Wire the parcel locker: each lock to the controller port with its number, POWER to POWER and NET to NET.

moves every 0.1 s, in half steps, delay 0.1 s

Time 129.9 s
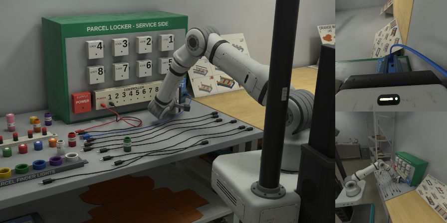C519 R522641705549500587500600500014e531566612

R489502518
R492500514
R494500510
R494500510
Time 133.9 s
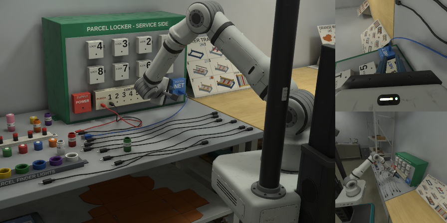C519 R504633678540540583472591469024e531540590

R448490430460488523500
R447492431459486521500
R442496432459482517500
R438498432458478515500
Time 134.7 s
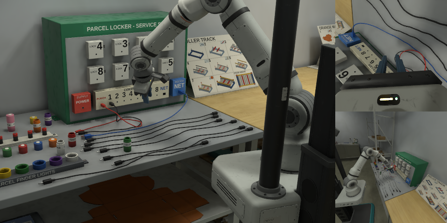C519 R479632649504586551474550417024e540526577

R416506442467462514500
R414510443470460515500
R411512445471458517500
R408514449471458517500
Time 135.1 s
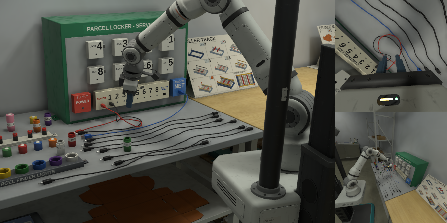C519 R461633636483594529496529404024e538527577

R406520453472458519500
R404524454473458520500
R405528455473460520500
R409534458474462519500
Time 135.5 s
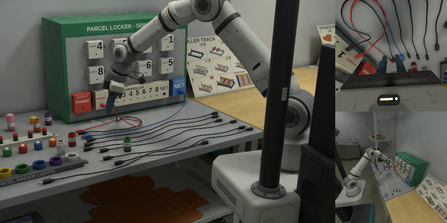C519 R442637626466594503521510403024e530535581

R417542464476466518500
R433546472478472515500
R457544481485482511500
R478540490492490507500
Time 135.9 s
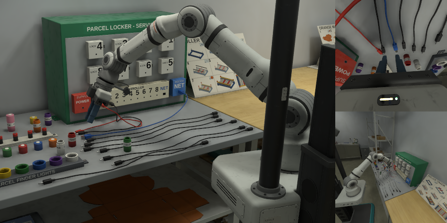C519 R428646620458589482540500408024e522548586

R491524496
hold
R500502500
hold
hold
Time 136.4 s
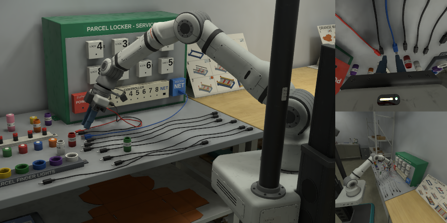C519 R426649619457588480541500409024e520551587

hold
R510500494500490500500
R519500489500482500500
R519498489500480500500
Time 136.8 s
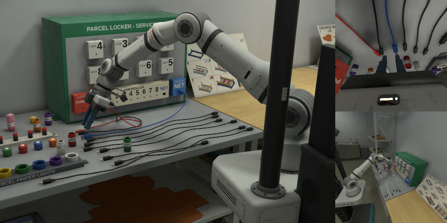C519 R428649619458588478545500411024e521550587

R515498489500486500500
R508498493499492498500
hold
hold
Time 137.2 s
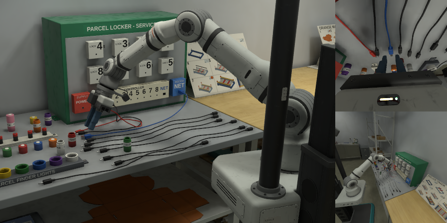C519 R430649617461588475553499415024e521550588

hold
R524512514501502502500
R543524526
R536530523
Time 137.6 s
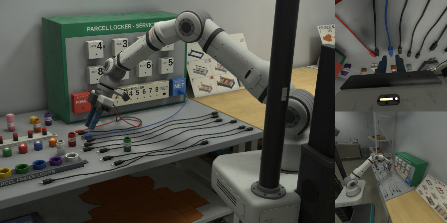C519 R433651619460588475552500415024e523549589

R513528506
R500526500
R500520500
R500514500
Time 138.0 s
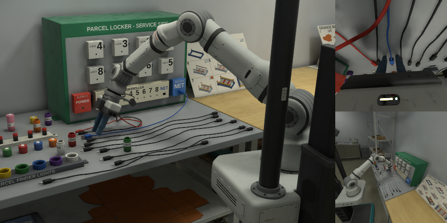C519 R436656621460588475552500415024e523551591

R499508498
R500502500
hold
hold
hold
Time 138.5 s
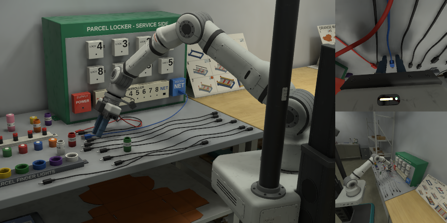C519 R436658621460588475552500415024e522552591

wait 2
R499500498
R495500496
R492500493
R489500493
R489498493
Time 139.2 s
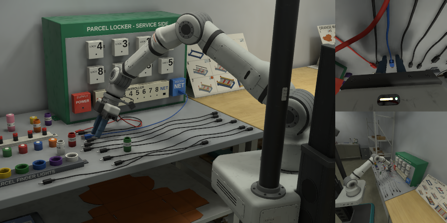C519 R435658620460588475552500415024e521552591

R489498493
R490500494
R490500494
R490500494
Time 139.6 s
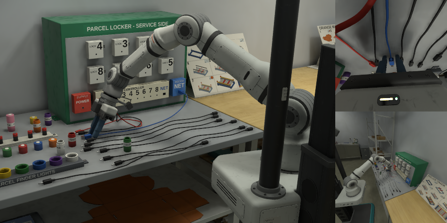C519 R432658618460588475552500415024e520553590

R490498494
R490500494
R490500494
R493500495
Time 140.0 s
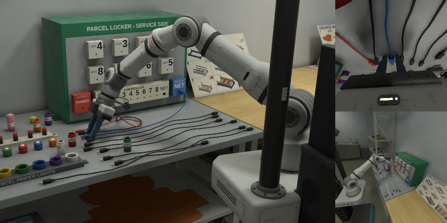C519 R430658617460588475552500415024e519554589

hold
R499500498
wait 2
R502498499500500500476
hold
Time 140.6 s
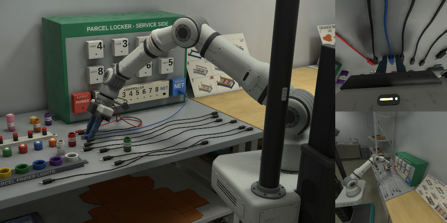C519 R430658617460588475552499415024e519554589

R500500500
hold
hold
hold
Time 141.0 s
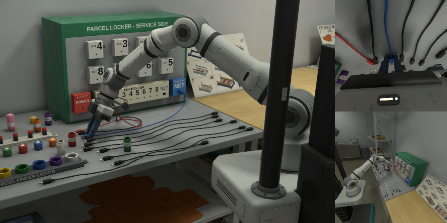C519 R430658617460588475552500415014e519554589

R504488502502502499500
R511468507503504498500
R526448517508510493500
R545440530513520486500
R562440540519530480500
